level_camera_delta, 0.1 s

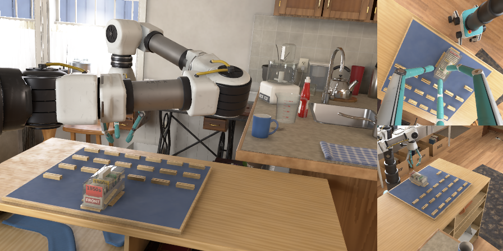R -173 353 1092, 0 100 0, -98 0 19, 40, tips 0 -26 200, 23 13 199, -22 13 199. Base. Camera 561, 2 27 96, 100 -8 0

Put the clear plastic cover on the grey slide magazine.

done
